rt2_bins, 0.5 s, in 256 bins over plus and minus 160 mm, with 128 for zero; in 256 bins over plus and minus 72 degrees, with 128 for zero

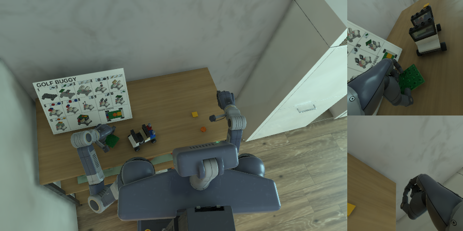R 521 -207 151, 50 0 -87, 86 9 50, 0, tips 17 40 105, 20 51 107, 7 44 67, -10 42 60, -22 40 55. L 355 377 36, 0 0 -100, -83 56 0, 29, tips 16 -18 107, 16 -79 108, 6 -45 63, -10 -42 57, -22 -41 52. Base. Camera -162 173 1268, 46 -11 -88, -6 -99 9

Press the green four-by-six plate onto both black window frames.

0 128 128 128 128 128 128 255 128 128 128 128 128 128 128 128 128 128 128 128 128 128 128 129 79 206 129 128 167 218 128 128 128 128 128 128 128 128 128 128 128 128 128 127 127 128 128 128
